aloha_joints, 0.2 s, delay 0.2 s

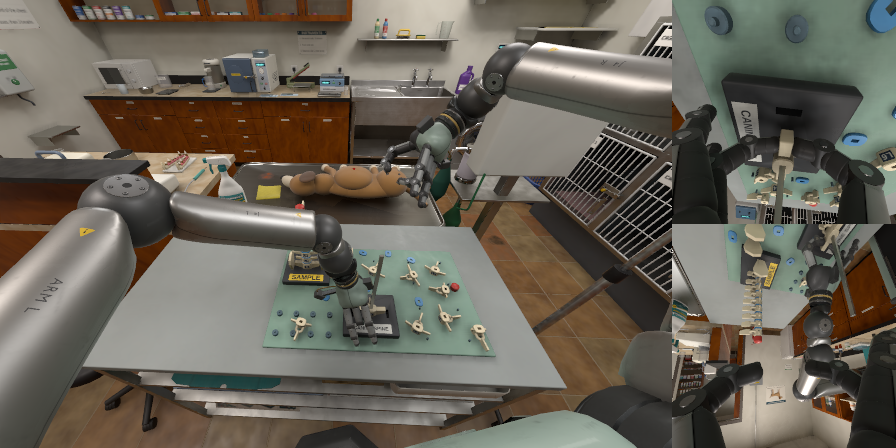R joints 131 48 -129 81 -52 73 -47, 566 -227 368, -14 76 -64, -98 -19 0, 40, tips 0 -30 129, 23 96 135, 0 28 130, -23 96 135. L joints 97 1 -113 95 -48 10 -5, 419 -144 40, -12 -31 -94, 98 -21 -6, 8, tips 0 15 129, 23 -78 145, 0 -11 131, -23 -78 145. Torso joints 782. Base. Camera 138 -18 636, 73 -13 -67, -18 -98 0
[1.686, 0.019, -1.976, 1.666, -0.835, 0.171, -0.096, 0.07, 0.000, 0.015, 0.129, 0.023, -0.078, 0.145, 0.000, -0.011, 0.131, -0.023, -0.078, 0.145, 2.288, 0.842, -2.246, 1.410, -0.915, 1.270, -0.814, 0.32, 0.000, -0.030, 0.129, 0.023, 0.096, 0.135, 0.000, 0.028, 0.130, -0.023, 0.096, 0.135, 0.782, 0.000, 0.000, 0.000]

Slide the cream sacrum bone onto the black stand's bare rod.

[1.686, 0.020, -1.975, 1.666, -0.835, 0.170, -0.095, 0.14, 0.000, 0.022, 0.129, 0.023, -0.082, 0.143, 0.000, -0.017, 0.131, -0.023, -0.082, 0.143, 2.287, 0.842, -2.247, 1.409, -0.915, 1.271, -0.814, 0.32, 0.000, -0.030, 0.129, 0.023, 0.100, 0.131, 0.000, 0.028, 0.131, -0.023, 0.100, 0.131, 0.782, 0.000, 0.000, 0.000]
